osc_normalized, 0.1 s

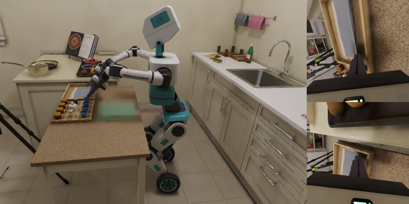R 644 -228 39, 64 9 -77, -76 -10 -64, 2. L 611 8 39, 63 9 -77, -76 -10 -64, 2. Base. Camera 179 1539 744, -5 -90 -44, -100 3 4

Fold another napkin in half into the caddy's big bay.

[0.000, 0.000, 0.000, 0.000, 0.000, 0.000, 0.75, 0.000, 0.000, 0.000, 0.000, 0.000, 0.000, 0.74, 0.000, 0.000, 0.000]
